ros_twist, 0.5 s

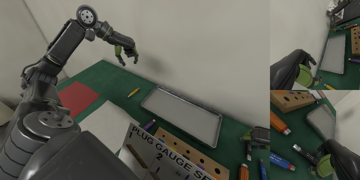R 559 -283 15, 15 1 -99, -5 100 0, 20, tips 15 22 124, 15 71 125, 6 43 75, -10 40 66, -22 39 60. L 422 332 303, 11 -13 -98, -63 75 -17, 22, tips 15 -21 124, 15 -73 125, 6 -44 74, -10 -40 66, -22 -39 60. Base. Camera 87 49 582, 55 41 -73, 60 -80 0

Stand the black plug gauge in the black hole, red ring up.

right_twist: {linear: {x: -0.001, y: -0.001, z: 0.003}, angular: {x: 0.00, y: 0.00, z: 0.00}}
right_gripper: {position: 0.014}
right_thumb: {thumb_x: 0.000, thumb_y: 0.008, thumb_z: 0.000}
right_index: {index_x: 0.000, index_y: -0.008, index_z: 0.001}
right_middle: {middle_x: 0.000, middle_y: 0.000, middle_z: 0.000}
right_ring: {ring_x: 0.000, ring_y: 0.000, ring_z: 0.000}
right_little: {little_x: 0.000, little_y: 0.000, little_z: 0.000}
left_twist: {linear: {x: 0.001, y: 0.000, z: 0.000}, angular: {x: 0.00, y: 0.00, z: 0.00}}
left_gripper: {position: 0.022}
left_thumb: {thumb_x: 0.000, thumb_y: 0.000, thumb_z: 0.000}
left_index: {index_x: 0.000, index_y: 0.000, index_z: 0.000}
left_middle: {middle_x: 0.000, middle_y: 0.000, middle_z: 0.000}
left_ring: {ring_x: 0.000, ring_y: 0.000, ring_z: 0.000}
left_little: {little_x: 0.000, little_y: 0.000, little_z: 0.000}
cmd_vel: {linear: {x: 0.000, y: 0.000}, angular: {z: 0.000}}
